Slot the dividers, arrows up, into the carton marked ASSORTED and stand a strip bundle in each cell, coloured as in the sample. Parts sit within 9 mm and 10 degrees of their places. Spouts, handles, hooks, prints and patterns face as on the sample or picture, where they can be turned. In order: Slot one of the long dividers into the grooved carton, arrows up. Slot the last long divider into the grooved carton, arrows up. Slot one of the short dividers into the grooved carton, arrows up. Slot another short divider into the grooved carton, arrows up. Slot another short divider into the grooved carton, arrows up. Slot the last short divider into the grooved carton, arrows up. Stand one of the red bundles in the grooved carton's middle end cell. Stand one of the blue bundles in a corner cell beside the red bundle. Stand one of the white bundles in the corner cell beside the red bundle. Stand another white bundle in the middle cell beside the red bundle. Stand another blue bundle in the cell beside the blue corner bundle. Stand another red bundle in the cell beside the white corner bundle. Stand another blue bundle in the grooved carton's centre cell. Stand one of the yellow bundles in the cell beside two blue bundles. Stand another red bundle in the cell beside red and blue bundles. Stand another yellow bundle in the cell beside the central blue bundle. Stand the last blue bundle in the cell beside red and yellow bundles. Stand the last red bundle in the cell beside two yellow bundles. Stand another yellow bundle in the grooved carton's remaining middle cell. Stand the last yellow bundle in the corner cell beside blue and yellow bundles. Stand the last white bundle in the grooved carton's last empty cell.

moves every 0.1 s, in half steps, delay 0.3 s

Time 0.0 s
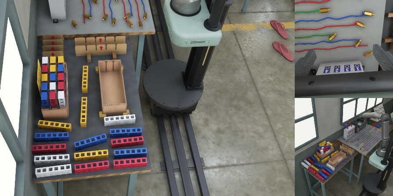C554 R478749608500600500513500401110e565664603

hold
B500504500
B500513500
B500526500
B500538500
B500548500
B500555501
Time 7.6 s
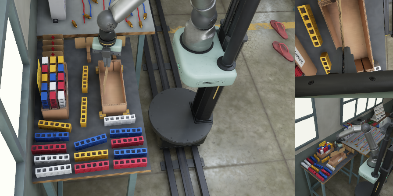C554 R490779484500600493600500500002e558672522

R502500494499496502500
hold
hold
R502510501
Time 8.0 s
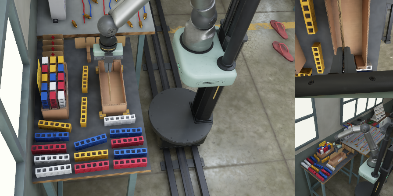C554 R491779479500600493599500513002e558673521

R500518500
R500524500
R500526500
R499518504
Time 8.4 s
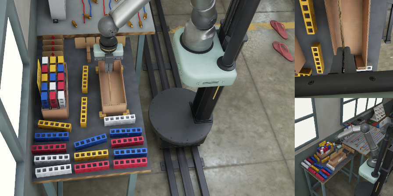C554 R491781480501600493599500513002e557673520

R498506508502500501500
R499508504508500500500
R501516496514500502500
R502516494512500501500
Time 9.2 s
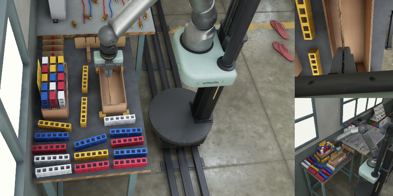C554 R491788479500600500599500513002e554676515

R500552500
R501548498
R501540498
R500530500
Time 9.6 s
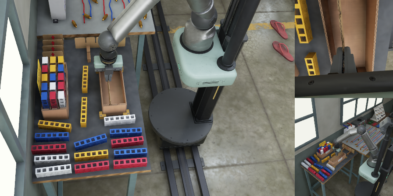C554 R491797479500600500599500513002e551679513

R500522500
R500514500
hold
hold
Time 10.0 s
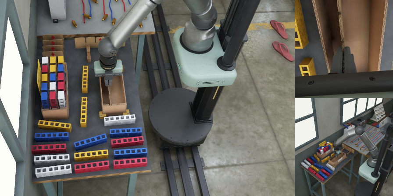C554 R491803479500600500599500513002e548681511

R500506500
R500502500500500500518
hold
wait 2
R500494500
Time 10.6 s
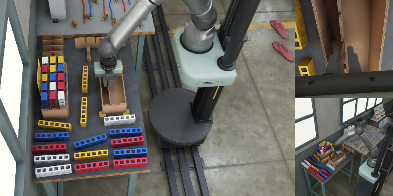C554 R491803479500600500599500513020e548682511

R500470500
R501446504500502500500
R497446518500516500500
R493460533500528500500
R491478541500534500500e516488510
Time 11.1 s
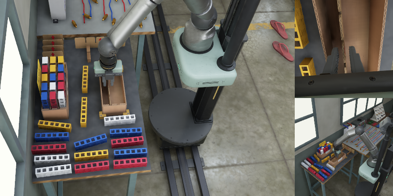C554 R491799479500600500599500512020e550679513

R491490543500536500503
R491496543500538500500
R490496545500538500500
R492496546500538500500
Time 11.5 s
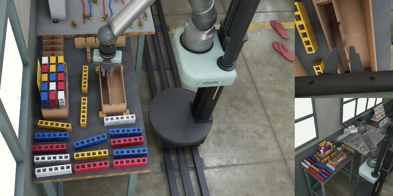C554 R489791487500600500600500491020e554676516

R493496544500538500500
R491494543500538500500
R491494543500536500500
R490496545500536500500
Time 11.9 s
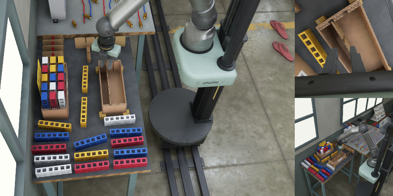C554 R487790497500600500593500462023e555675519

R492496546500538500500
R491496543501538498500
R491496543500538500500
R491496543500536500500
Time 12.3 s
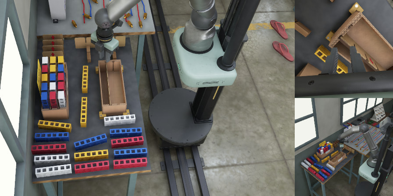C554 R485789506500600500578500437023e555674521

R493494544500536500500
R491496543500538500500
R492496546500538500500
R492496546500538500500
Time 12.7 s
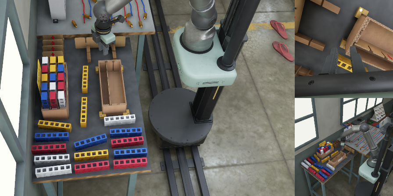C554 R483788516500600500557500418023e554673523

R491496543500536500500e495502497
R492496539500534500500
R493496533500528500500
R496498522500516500500
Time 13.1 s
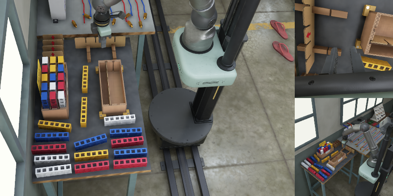C554 R481787526500600500530500405023e553674524

hold
hold
R498510524502500501500
R493520552
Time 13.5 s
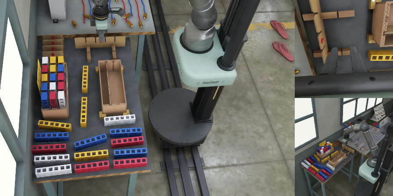C554 R480786532500600499513499401023e553674524

R491530566
R493538564
R495546542
R497550518
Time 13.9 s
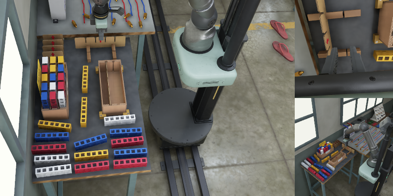C554 R479789539500600500513500401023e548675527

R499546504
R500540500
R501522498
R500506500
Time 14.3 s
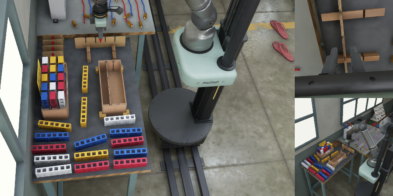C554 R478800547500600500513500401023e541679528

hold
R500500500501500498477
hold
R500500500500500500500
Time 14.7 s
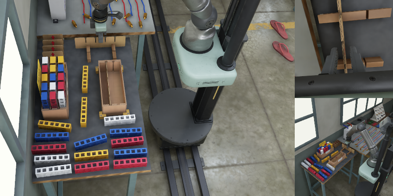C554 R478804547500600500513500401023e539681528

hold
hold
hold
R500476500
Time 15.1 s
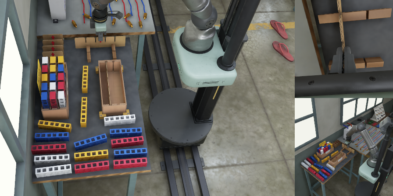C554 R478804547500600500513500401002e539681528

R501450496500498500500
R504438485500490500500
R508440469500480500500
R513454458498472501500
R515470450498466501500
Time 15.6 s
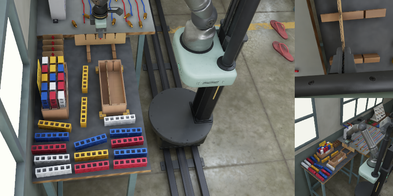C554 R479795545500600500517500401002e545677528

R514480448500464500500
R516480448500464500500
R515482450498466501500
R516484448498466501500
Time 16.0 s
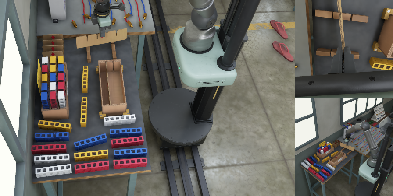C554 R482787535499600499540500408002e553672529

R516486448498466499500e520494493
R516486448498466499500
R516488448498466501500
R516490448498464501500
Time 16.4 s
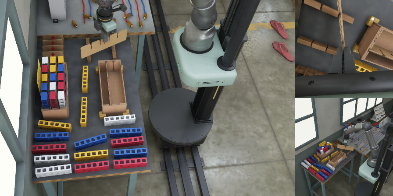C554 R485783524499600498563499422002e558670528

R516492448498464501500
R514492448499466502500
R516494448500466500500
R516496448498464499500
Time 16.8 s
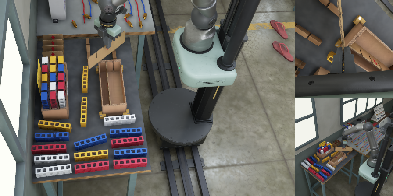C554 R489781512499600496582499443002e562669528

R516498448498464501500
R516498448498466501500
R516498448498466501500
R515498450498466501500
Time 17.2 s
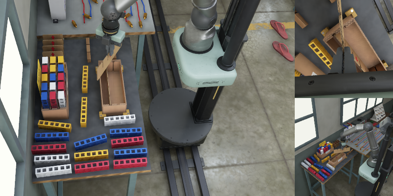C554 R492780501499600495594499467002e563669527

R516498448498464501500
R516500448500464500500
R515500452500468500500
R513500460498474501500
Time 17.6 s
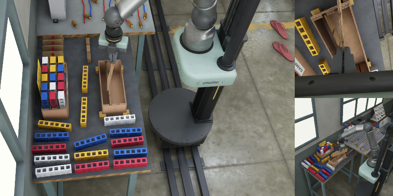C554 R496779489500600494600500494002e563669525

R508500477498484501500
hold
hold
hold
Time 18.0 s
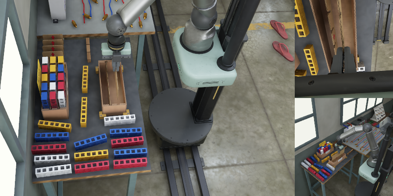C554 R499779481501600493599500513002e563670523

R500508500
R500518500
R498524499
R498526501
R498516506
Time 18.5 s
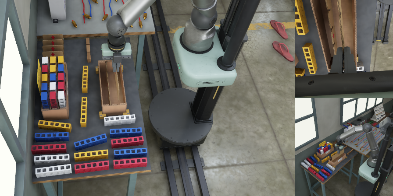C554 R499781481501600493599500513002e562670522

R500506508502500501500
R499508502508500502500
R502516494514500502500e498510467
R502516494512500501500e497510470
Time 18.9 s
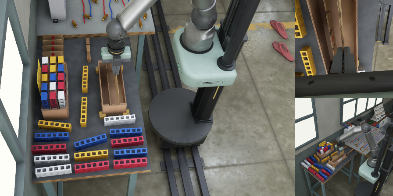C554 R498785481501600493599500513002e560671521

R501514496
R501526498
R501542498
R500550500
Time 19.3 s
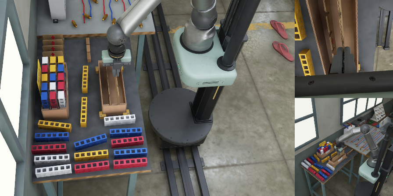C554 R498787481500600500599500513002e560673517

R500554500
R500550500
R500542500
R501532498
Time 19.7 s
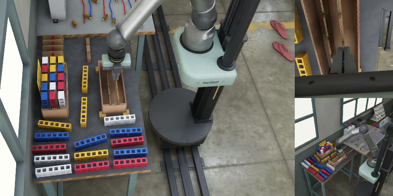C554 R498795481500600500599500513002e556676514

R500526500
R500516500
hold
hold
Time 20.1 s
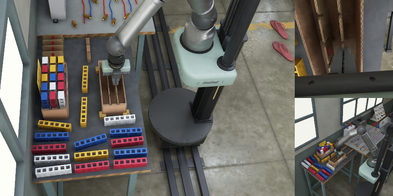C554 R498802480500600500599500513002e553678511

R500506500
R500504500500500500518
hold
R500502500
hold
